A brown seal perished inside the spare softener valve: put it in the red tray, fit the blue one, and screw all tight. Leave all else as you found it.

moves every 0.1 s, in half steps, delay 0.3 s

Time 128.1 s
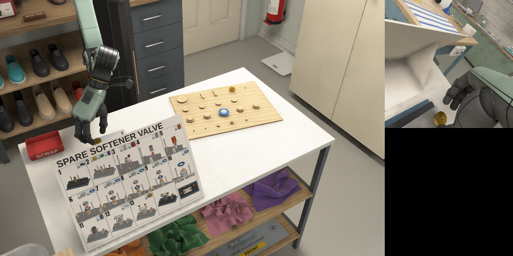C541 R417719488500600500445500416039t520527648i530585650m509585650r486548580e403705585

R500512500t500503500i500495500m500495500r500500501
R500506500t499504501i500493501m500493501r500500501
Rt499508500i500490500m500490500
Rt500503500i500495500m500495500
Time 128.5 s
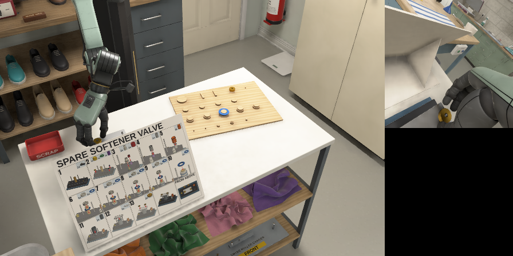C541 R417723489500600500445500416031t520533648i531583650m508582649r486548579e402706587

Rt500499500i500495500m500501500
Rt501507498i499497499m500496498r500500499
R499500502500494500500t501515496i499494498m500493497r500500496
R499500502500466500500m500492497
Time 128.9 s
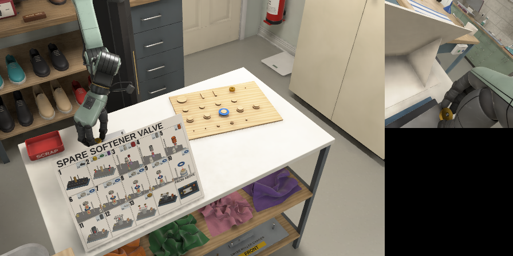C541 R417724489500600500445500416022t519535649i531576650m508576651r487548580e402707587

R499500502500436500500i499494498r500500496
R499498502498422499500t500514496i499494498r500500497
R497500500500420497500t500515496i499492498m499491497r500500497
R498500499501420498500t500517495r500500497
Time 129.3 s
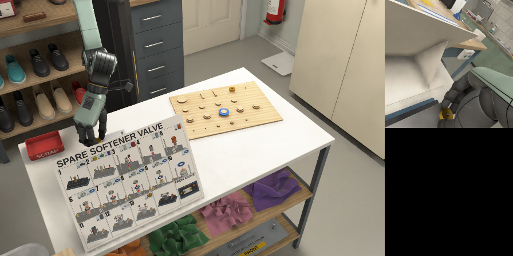C541 R417724489499600500461500408020t520537648i531575650m508576650r487548576e400708588

R500500500500420500500t500518494i499491497m500490496r500501497
R498500499500418497500r500501497
R498500499500418497500r500501497
R498498499501420498500
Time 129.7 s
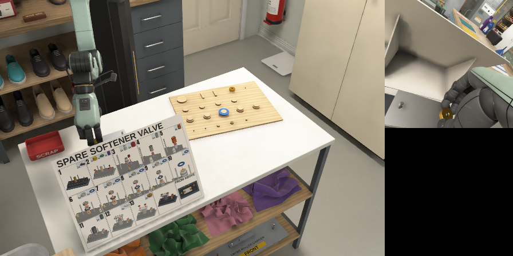C541 R417724489499600500522501402019t520537648i531574650m507575650r487549573e392711590

R498498499501420498500i498493498r500501498
R498500499501418498500
R498498499501418498500
R500498497501420498500r500501499
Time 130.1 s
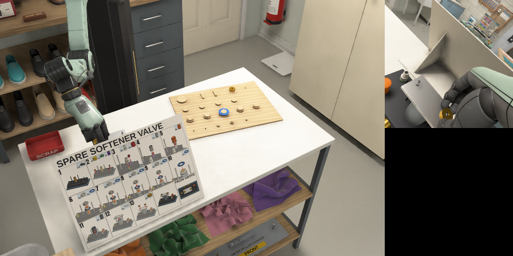C541 R417724489499600500574501433019t520537648i531574649m508575650r486550569e385707583

R501498498501426498500
R501498498501430498500t499517495i499493498m499492497
R501498498500448500500t500507498i500497499m500496499
R500498500500476500500t500499500i500501500m501500500r500499501
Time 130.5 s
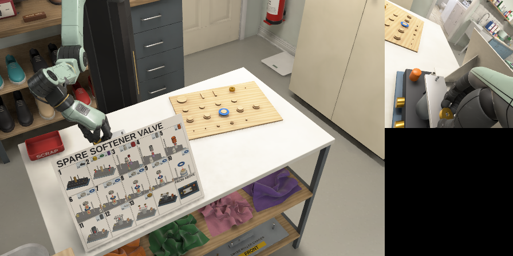C541 R417724488500600500599500488019t521537648i531574650m508575650r486551568e382695570

R502498501500512500500m500501500
R500500500502546501500m500501500
R500500500500564500500t499500500i500501500m500501500
R500500503500572500500t500499500i500502500m500502500
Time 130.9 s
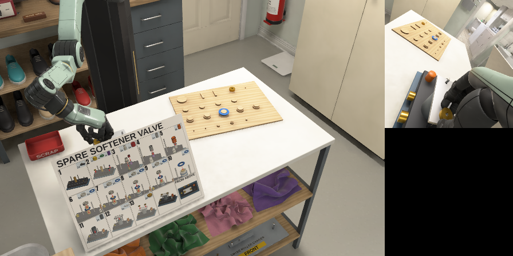C541 R417724488500600499599500513022t521535649i531576650m509576650r486551568e383686563

R500500503500578500500t500495500i500506500m500506500r500500501
R502502501500582500500t500495500r500499506
R502502501500582500500t499496500r500499506
R502500501500580500500r500499507
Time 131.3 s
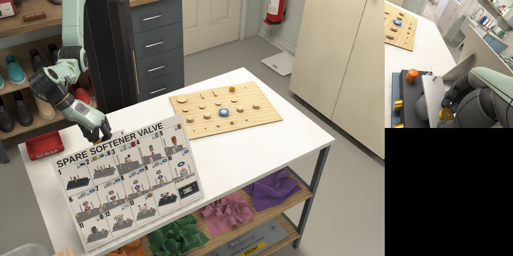C541 R417724489500600500595500467025t520534649i531577650m508578650r486550568e382696572

R502500501499580502500r500499506
R500502500499578502500
R502500501499578502500
R503500500500578503500r500500501
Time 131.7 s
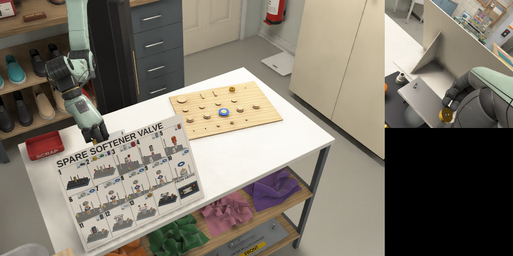C541 R417724489501600501557500418034t520530649i531582650m508583650r487549576e385707584

R503502500500576503500
R501502498500578503500
R501500498500580503500
R503500500502578501500t500502500i500498500m500498500
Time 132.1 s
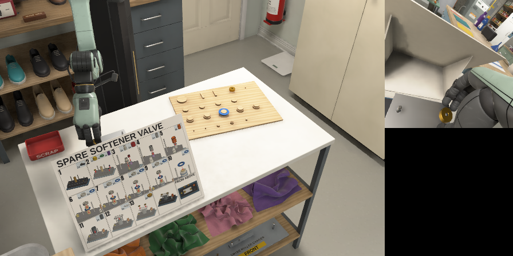C541 R417724489501600500500500400034t520529649i531582650m508583650r487548579e392711590

R503500500502572501500t500505500i500495500m500494500
R502500501502560504500t500509500i500491500m500491500
R502500501502538504500t500509500i500495500m500495500
R500500500502508501500t500504500i500495500m500494500
